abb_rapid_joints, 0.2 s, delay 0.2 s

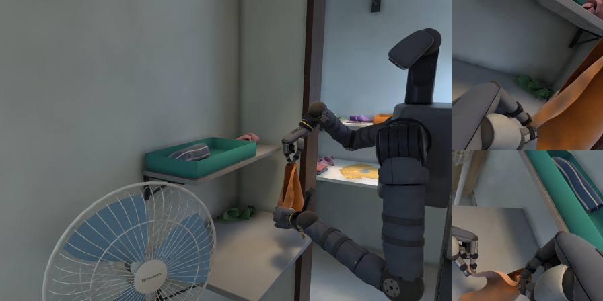R joints 63 41 -49 125 66 -87 29, 457 -90 1112, -1 1 -100, 74 67 0, 0, tips 14 41 123, 17 54 124, 7 45 62, -10 43 56, -22 42 51. L joints -10 12 -24 115 36 -32 41, 439 -18 917, 14 -89 -44, -99 -11 -8, 0, tips 15 -43 124, 16 -54 126, 6 -45 63, -10 -43 56, -22 -42 51. Torso joints 763. Base. Camera 19 1109 1419, 52 -83 -21, -85 -53 0
T_ROB_R: MoveAbsJ [62.8,41.1,-49.0,125.5,66.5,-87.0,29.1], vmax, fine, tool0;
T_ROB_R: g_MoveTo 0.0;
T_ROB_R: Set_thumb [13.9,41.2,122.7];
T_ROB_R: Set_index [16.6,54.1,123.7];
T_ROB_R: Set_middle [6.9,45.3,62.2];
T_ROB_R: Set_ring [-10.0,42.5,56.0];
T_ROB_R: Set_little [-21.9,41.7,50.7];
T_ROB_L: MoveAbsJ [-9.7,12.4,-23.6,115.1,35.6,-32.2,40.6], vmax, fine, tool0;
T_ROB_L: g_MoveTo 0.0;
T_ROB_L: Set_thumb [15.1,-43.4,124.4];
T_ROB_L: Set_index [16.3,-54.3,126.4];
T_ROB_L: Set_middle [6.4,-45.2,62.6];
T_ROB_L: Set_ring [-10.0,-42.8,55.9];
T_ROB_L: Set_little [-21.9,-41.6,50.6];
Set_torso [762.6];
Set_base [0.0,0.0,0.0];

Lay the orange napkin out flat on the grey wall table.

T_ROB_R: MoveAbsJ [60.9,40.3,-49.5,130.0,65.3,-89.5,39.9], vmax, fine, tool0;
T_ROB_R: Set_thumb [18.3,67.4,109.3];
T_ROB_R: Set_index [21.5,29.9,111.3];
T_ROB_R: Set_middle [6.8,44.5,62.9];
T_ROB_R: Set_ring [-10.5,42.1,56.3];
T_ROB_R: Set_little [-21.5,41.7,50.6];
T_ROB_L: MoveAbsJ [-6.5,22.8,-23.4,120.9,41.6,-44.0,41.0], vmax, fine, tool0;
T_ROB_L: Set_thumb [19.6,-75.6,107.6];
T_ROB_L: Set_index [23.8,-18.7,107.1];
T_ROB_L: Set_middle [6.4,-44.5,63.2];
T_ROB_L: Set_ring [-9.9,-42.4,56.0];
T_ROB_L: Set_little [-21.4,-41.3,50.7];
Set_base [-0.1,0.0,0.0];
